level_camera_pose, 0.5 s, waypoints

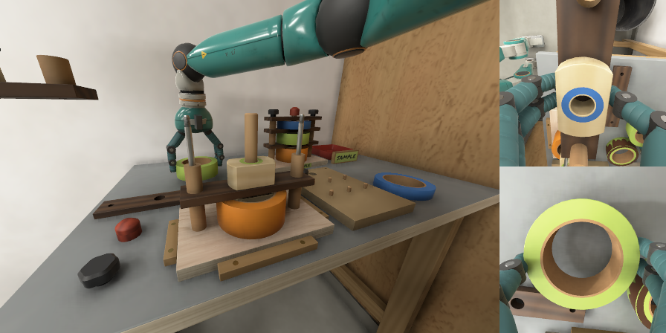R -144 136 438, -7 99 11, 86 0 52, 104, tips 0 -62 146, 12 59 147, -12 59 147. L -279 -29 166, -1 100 0, -35 0 94, 42, tips 0 29 145, 12 -29 146, -12 -29 146. Base. Head -25 18. Camera 1007, 0 32 95, 100 0 0
R464534359493599511586500552104t500500500i500500500m500500500 L430493291499600500465500594042t500500500i500500500m500500500 B500500500 E500500

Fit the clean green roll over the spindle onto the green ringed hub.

R474510345499600510600501504089t500513501i500490501m500490501 L430493291499600500465500594027t500471489i500525492m500526491
